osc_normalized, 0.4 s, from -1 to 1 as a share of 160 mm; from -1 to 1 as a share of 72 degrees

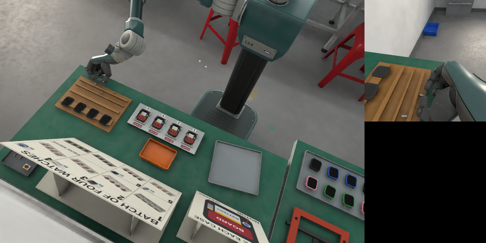R 514 -455 11, 60 6 -80, 4 -100 -5, 4, tips 18 33 106, 18 61 108, 6 43 74, -10 40 66, -21 39 59. Base. Camera 892 92 827, -45 -19 -87, -53 85 9

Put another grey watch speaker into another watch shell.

[0.015, -0.016, -0.051, 0.001, 0.000, -0.007, 0.93, 0.000, 0.000, 0.000, 0.000, 0.000, 0.000, 0.000, 0.000, 0.000, 0.000, 0.000, 0.000, 0.000, 0.000, 0.000, 0.000, 0.000, 0.000]
